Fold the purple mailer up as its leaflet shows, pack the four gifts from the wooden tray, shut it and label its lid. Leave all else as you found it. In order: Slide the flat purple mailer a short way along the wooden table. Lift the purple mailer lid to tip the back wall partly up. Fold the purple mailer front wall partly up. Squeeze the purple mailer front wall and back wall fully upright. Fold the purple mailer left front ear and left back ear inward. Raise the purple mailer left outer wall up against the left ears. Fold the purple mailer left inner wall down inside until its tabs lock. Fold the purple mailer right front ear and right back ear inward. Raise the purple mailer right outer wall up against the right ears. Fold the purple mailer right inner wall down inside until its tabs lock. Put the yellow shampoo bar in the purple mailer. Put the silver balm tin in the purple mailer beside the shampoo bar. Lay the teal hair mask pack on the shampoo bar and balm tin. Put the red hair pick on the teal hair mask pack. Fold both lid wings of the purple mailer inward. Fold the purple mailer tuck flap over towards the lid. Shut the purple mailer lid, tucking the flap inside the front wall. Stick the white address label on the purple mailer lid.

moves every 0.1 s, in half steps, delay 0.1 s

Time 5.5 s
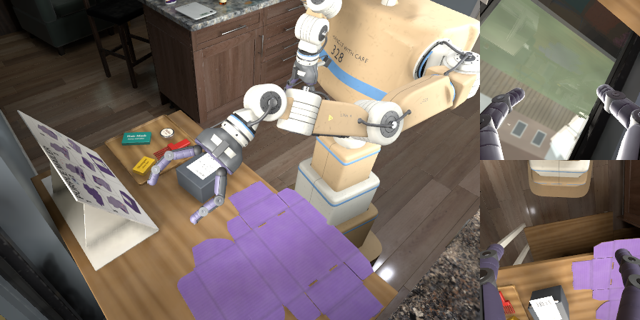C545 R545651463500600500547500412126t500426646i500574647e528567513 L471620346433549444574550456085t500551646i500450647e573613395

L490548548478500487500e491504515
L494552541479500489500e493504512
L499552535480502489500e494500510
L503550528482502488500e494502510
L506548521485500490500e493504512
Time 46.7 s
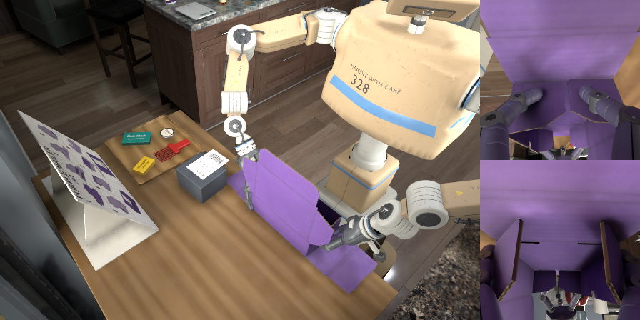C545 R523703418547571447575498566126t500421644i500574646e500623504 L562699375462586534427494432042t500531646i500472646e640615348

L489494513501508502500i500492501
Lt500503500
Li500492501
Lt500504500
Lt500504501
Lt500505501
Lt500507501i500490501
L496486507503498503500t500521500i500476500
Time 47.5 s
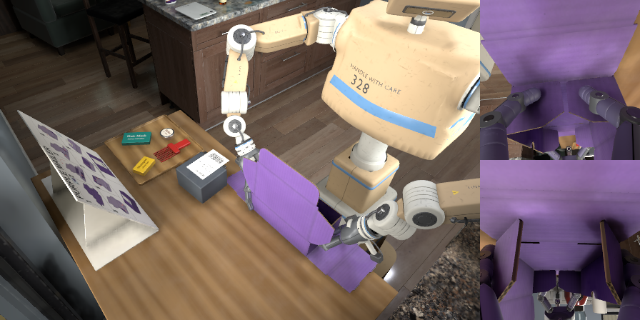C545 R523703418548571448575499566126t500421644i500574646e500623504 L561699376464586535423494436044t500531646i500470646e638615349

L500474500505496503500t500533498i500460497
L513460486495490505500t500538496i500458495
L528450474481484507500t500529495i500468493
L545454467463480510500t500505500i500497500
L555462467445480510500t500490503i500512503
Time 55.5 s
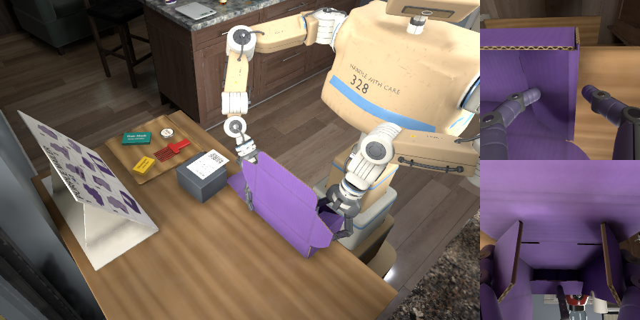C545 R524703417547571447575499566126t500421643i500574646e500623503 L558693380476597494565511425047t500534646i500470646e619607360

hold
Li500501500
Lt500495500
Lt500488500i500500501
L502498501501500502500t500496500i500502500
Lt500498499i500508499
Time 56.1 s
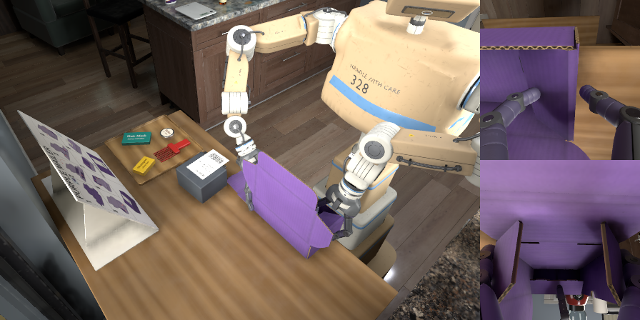C545 R524703417547571447575499566126t500421643i500574646e500623503 L558693380477597493565511425043t500529646i500469646e618607360

hold
hold
hold
L504500499499500498500
hold
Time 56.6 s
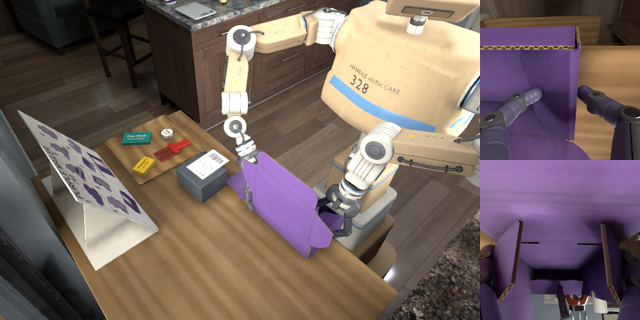C545 R524703417547571447575499566126t500421643i500574646e500623503 L558693380476597494565511425040t500527646i500471646e618607360

L501502498497500497500
L501504498495500495500
hold
L502500499498500499500
Li500505499
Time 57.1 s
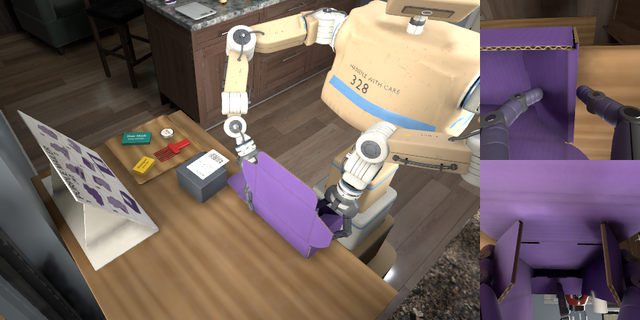C545 R523703417547570447575499566126t500421643i500574646e500623503 L558694379478597492565508425038t500527645i500472646e617607361

hold
hold
R502498501500500500500
Rt500523508i500467507
hold
R502498501
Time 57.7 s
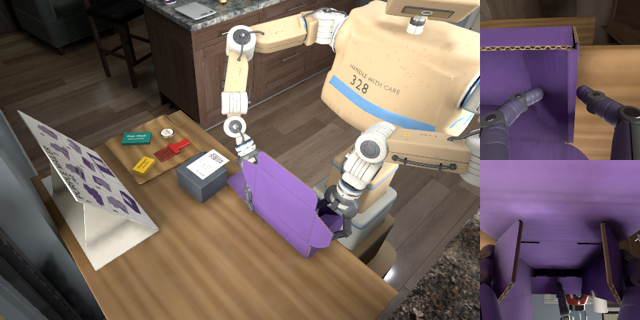C545 R524703417548570447575498566126t500421643i500574646e500623503 L558694379479597491565508425038t500527645i500473646e616607361

hold
hold
R505502503 L504498499
R505506505501498502500 L503498497
hold
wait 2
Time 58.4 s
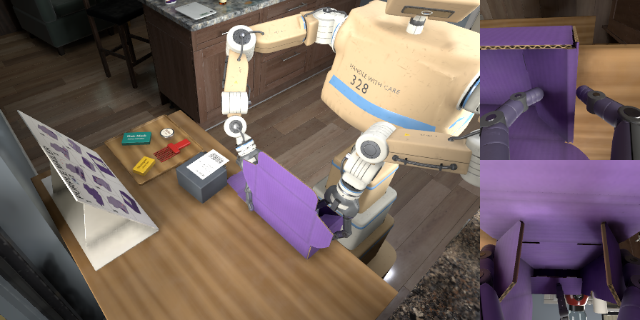C545 R523703417547571447575499566126t500421644i500574646e500623503 L558694379479597491565508425038t500527645i500473646e617607361

L504500499498500501500
hold
L504500499
hold
hold
hold
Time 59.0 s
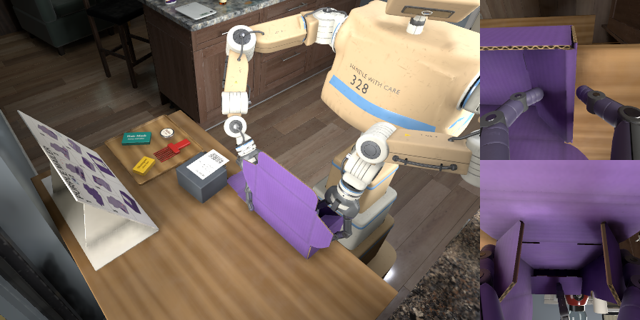C545 R523703417547571447575499566126t500421644i500574646e500623503 L558694379478597491565507425038t500527645i500473646e617607361

hold
hold
hold
hold
hold
hold
hold
hold
L502500499498500501500
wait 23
L502512499493500504500
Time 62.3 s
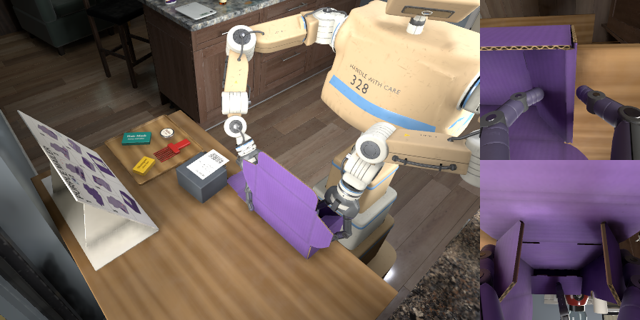C545 R523703417547571447575499566126t500421644i500574646e500623503 L558695379478597490565507424037t500527645i500473646e616607361

L499522498487500505500
L502522499489500505500
L504514499t500496499i500506499
L506508498
L506508498i500506500
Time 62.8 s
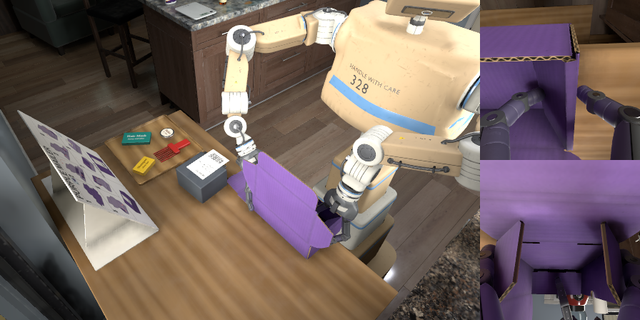C545 R523703417547571447575499566126t500421644i500574646e500623503 L558699378475595484565504424034t500526645i500476645e615609362

L506506498t500497500i500505500
L505504497502500501500i500505500
L505502497t500496500i500506499
L506502498t500495499i500508498
L504500499t500495499i500509498
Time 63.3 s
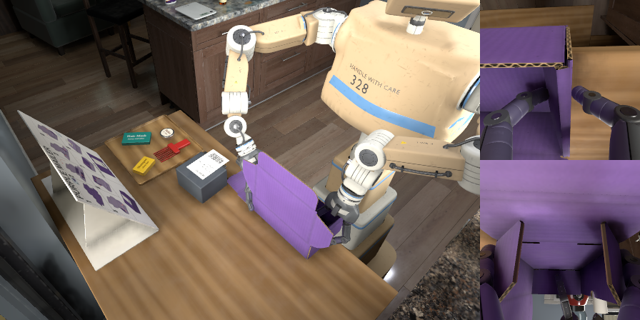C545 R524703417547571447575499566126t500421644i500574646e500623503 L558700377474596485565506424024t500521645i500481645e616611361

L504500499t500494499i500510498
Lt500495499i500510498
Lt500493499i500511497
Lt500492498i500511496
Lt500491497i500512496
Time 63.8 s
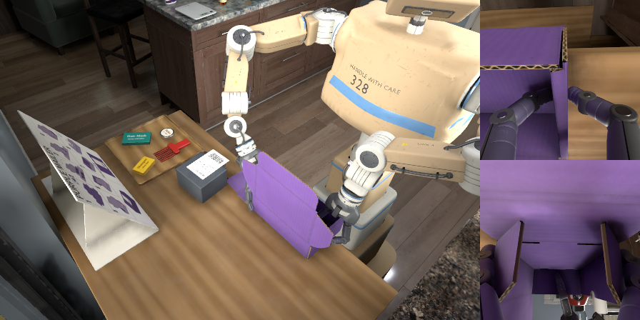C545 R524703417547571447575499566126t500421644i500574646e500623503 L559701377475596485565505424010t500515644i500488644e617611360

Lt500492498i500510497
hold
L502498499
L505498497503500503500t500490496i500513494
L507498494t500488495i500517492
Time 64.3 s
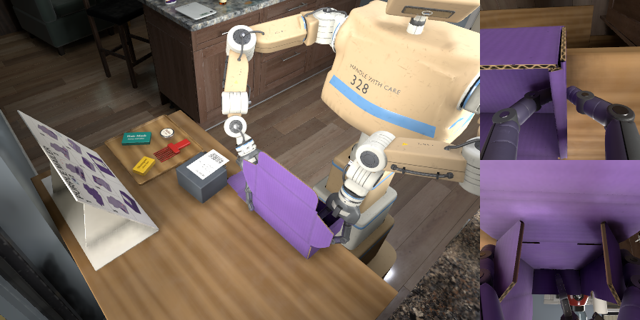C545 R524703417547571447575499566126t500421644i500574646e500623503 L559701377475596485565505424008t500514645i500489645e617611360

Lt500490495i500516492
L504498499t500496498i500510496
L504498499t500494497i500513494
Lt500491496i500516492
Lt500489495i500519490
Lt500487494i500522488
R502498501500500500500 Lt500486493i500524487
Lt500485493i500525487
R502498501
hold
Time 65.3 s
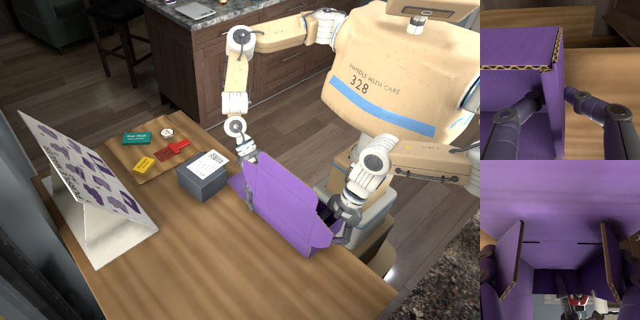C545 R524703417547571447575499566126t500421644i500574646e500623503 L559701376473595486565507424003t500510644i500490644e619611359

R502496501 Li500526486
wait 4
Rt500513504i500482505 Lt500486493i500524487
Rt500501501i500498501 L502500499t500489495i500520490
Rt500498499i500502500 Lt500492497i500516493
Rt500496498i500503499 L504502501t500494498i500513495
Rt500492495i500508495 Lt500495498i500511495
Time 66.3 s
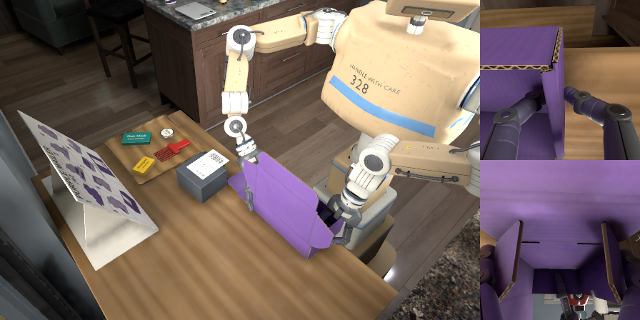C545 R524703417547571447575499566126t500419643i500576645e500623503 L559701376473595486565507424004t500510644i500490644e619611359

Rt500493495i500508495 Lt500496498i500510496
Rt500498498i500506496 L502502501502500499500t500497499i500509497
Li500508497
Rt500503501i500499500 Lt500497499i500507497
Rt500502501i500499500
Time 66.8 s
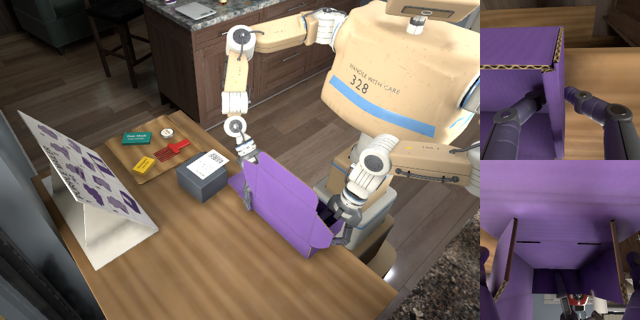C545 R524703417547571447575499566126t500413639i500584641e500623503 L559701376473595487565508424005t500511644i500490645e619611359

hold
Ri500501499 Lt500498499i500507498
Rt500503501i500496502 Li500506498
Rt500505503i500492504
hold
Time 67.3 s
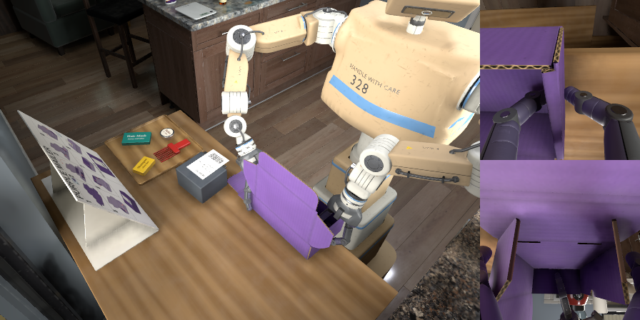C545 R524703417547571447575499566126t500416640i500583641e500623503 L559701376473595487565508424005t500512644i500490645e619611359

R504498501500498500500t500503502
Rt500503501i500496502
Rt500508504i500493504 Lt500498500
Rt500507504i500495503
Rt500505503
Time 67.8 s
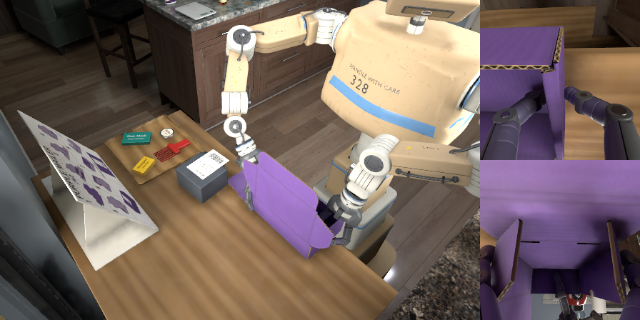C545 R524703417548571448575499566126t500421643i500576645e500623503 L559701376473595487565508424006t500512644i500490645e619612359

Rt500504502i500497502 L502502501498500499500t500492497i500513495
L502504501490500492500t500485493i500523488
Ri500497501 L501506504482500486500t500481490i500528484
Rt500503501i500497501 L500510506481500482500
L500512506481500482500t500481490e442494556
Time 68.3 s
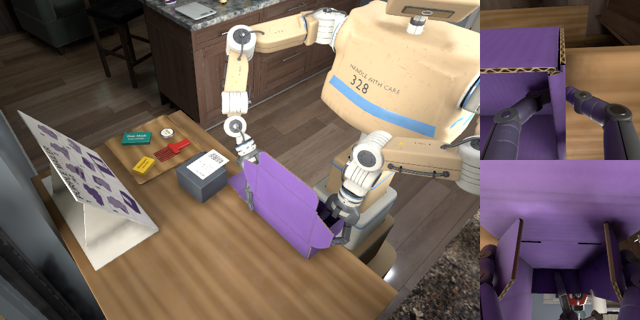C545 R524703417548571447575499566126t500421644i500577645e500623503 L559701376478596480565499424003t500511644i500491644e614611363

L502514506481500484500i500526486e445490560
Ri500498501 L501514504484500488500
L503514503492500492500
hold
hold
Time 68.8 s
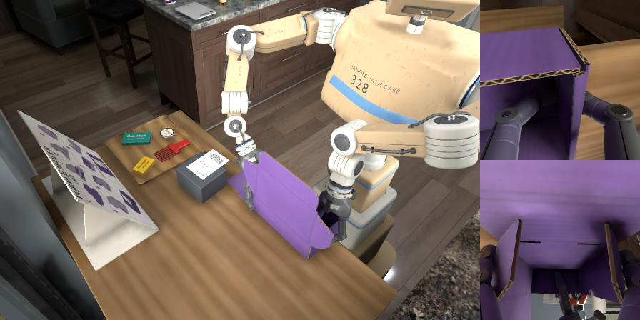C545 R524703417548570448575499566126t500421643i500577645e500623503 L559702376489594467564481426003t500513645i500493642e603608374

L504516501497500495500
L506518500492500492500e477508531
L506520500491502490500e473508538
L508522500491502490500e475510538
L510522497494502491500
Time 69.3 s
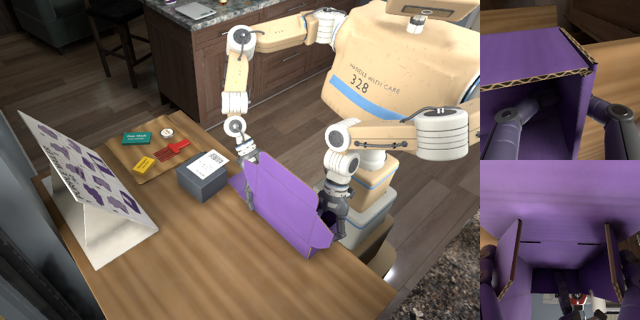C545 R524703417548570448575499567126t500421643i500577645e501623503 L559702377493592462563474427003t500514645i500494642e600608379

Rt500503502 L510520497
hold
hold
L510520497499500498500
L510524497497500497500
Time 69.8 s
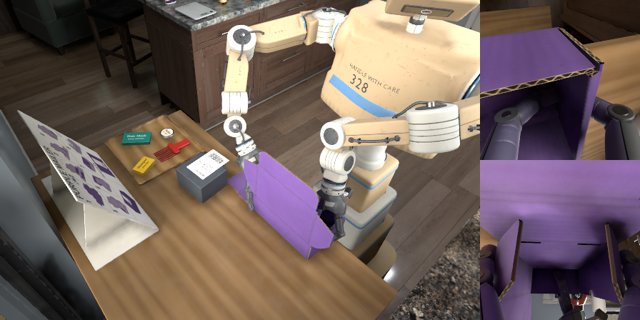C545 R524703417548571448575499566126t500421644i500577645e501623502 L559702377496591459562470427004t500514645i500494641e598608382

L510526497497500495500
L510524497497500495500
hold
hold
hold
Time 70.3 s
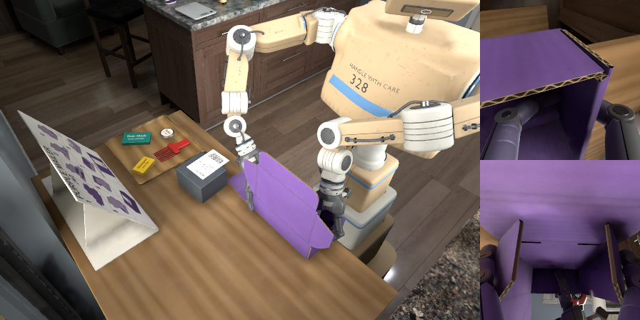C545 R524703417548570447575499566126t500421644i500577645e501623502 L559703377497590457562468429004t500515645i500494641e597609384

Rt500502501i500499501 L513516493512502505500t500481492i500518493
Rt500501500i500499500 L513510493522502515500t500484494i500513496
Rt500498499i500502499 L514506492526500520500t500487495i500510497
Rt500495497i500504497 L513502493526500520500t500490496i500509498
Rt500489493i500511493 L509498496528502521500t500492497i500508498
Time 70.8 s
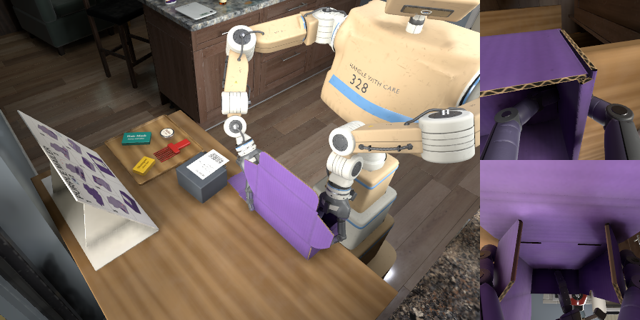C545 R524703417548571448575499566126t500420643i500578645e501623502 L559703376488594468564482425003t500513645i500493642e603607374

Rt500489492i500512491 L508494498526502520500t500494498i500507498
R502496501t500494495i500509494 L506496500516500514500i500507498
Ri500504497 Lt500495499
L501498504502500501500t500498499i500504499
Lt500499500i500501500
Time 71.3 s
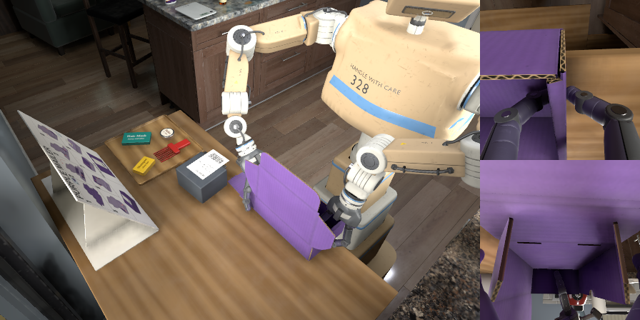C545 R524703417548571448575499567126t500409636i500589637e500623503 L560702376475595484565504424005t500513645i500492644e616607362

Li500502499
L502498501i500502500
Lt500496499i500505499
Lt500493497i500509496
Lt500491496i500513494
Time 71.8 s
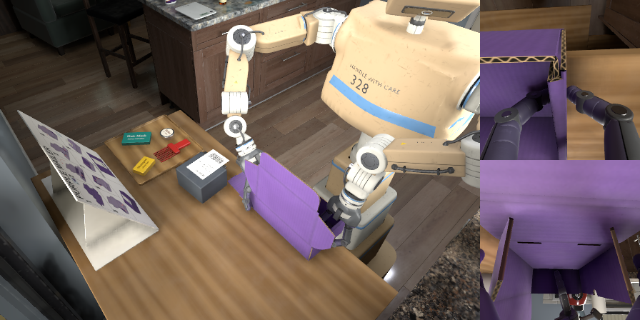C545 R524703417548571448575499567126t500409636i500590637e500623503 L560702376475596484564504424006t500514646i500491645e616607362

L504498499508500506500
L506498498516500514500t500490497i500513494
L507498496522500519500
L509498496522500519500t500490496i500515492
L507498496521500517500t500488495i500519490
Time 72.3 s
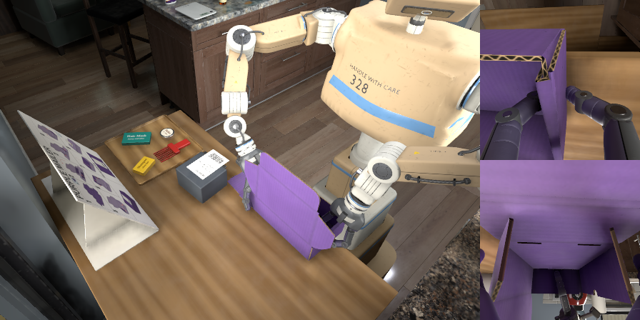C545 R524703417548571448575499567126t500409636i500590637e500623503 L560702376467594493564516425005t500513646i500492645e624609356

L505498497521500515500t500486494i500523487e551520474
L504498499513500511500t500488495i500522488
Lt500487494i500524486
Lt500485493i500527483
Lt500483492i500530481
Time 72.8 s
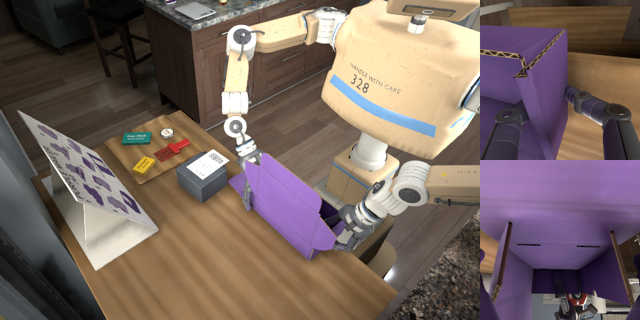C545 R524703417548571448575499567126t500409636i500590637e501622503 L561702375457590505561533428004t500512645i500491645e635613350

Lt500481491i500533478
Lt500482491
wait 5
R481478522t500512508i500488508 L502498501
R464456543499502502500 L502500501
R466436552t500512508i500488508 L502502501t500483492i500533477
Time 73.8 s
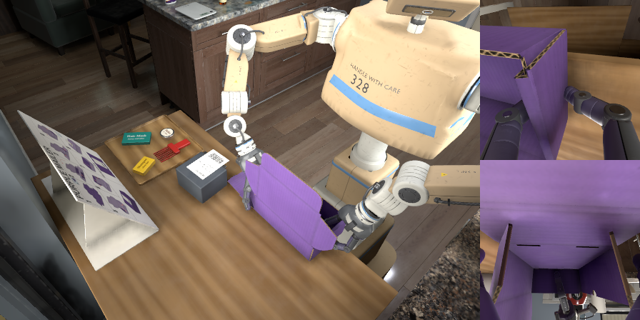C545 R522702418548571448575499567126t500412637i500588638e500621504 L561702375457590505561533428004t500511645i500491645e635613350

R487426547t500510505i500489505 L502504501t500485493i500531479
R527436526t500506502i500486505 L502504501t500483492i500533477
R564456500t500499500i500496502
R577476463t500499500i500499500
R574490437t500502501i500492502
